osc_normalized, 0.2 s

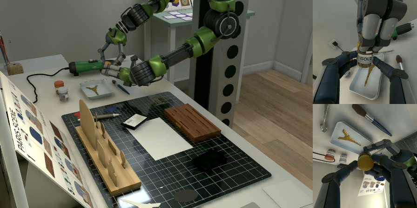R 387 -43 122, 48 41 -77, -70 71 -6, 28, tips 0 -23 144, 12 22 146, -12 22 146. L 403 -22 91, 48 -87 -9, -70 -32 -64, 28, tips 0 23 145, 12 -22 145, -12 -23 146. Base. Camera 817 1213 634, -40 -78 -47, -89 46 0

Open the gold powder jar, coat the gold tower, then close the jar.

[-0.002, 0.005, 0.001, -0.267, -0.187, 0.392, 0.80, 0.000, 0.000, 0.000, 0.000, 0.000, 0.000, 0.000, 0.000, 0.000, 0.000, 0.000, 0.000, 0.000, 0.000, 0.000, 0.79, 0.000, 0.000, 0.000, 0.000, 0.000, 0.000, 0.000, 0.000, 0.000, 0.000, 0.000, 0.000]
